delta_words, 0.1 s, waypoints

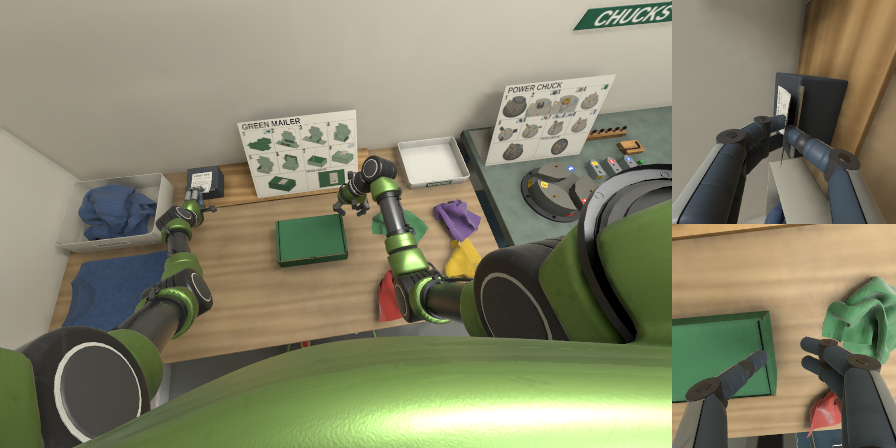R 53 840 436, 2 100 1, 99 -2 14, 36, tips 0 -27 145, 12 26 146, -12 26 147. L -514 875 535, -15 32 93, 5 95 -32, 0, tips 0 7 144, 12 -4 146, -12 -4 146. Base. Camera 1784, 0 91 42, 100 0 0

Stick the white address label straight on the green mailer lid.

R right 1 near 1 tipaway 0 open 1t500500500i500500500m500500500 L right 12 up 58 near 15 tipaway 1t500480488i500519490m500518491 B500500500
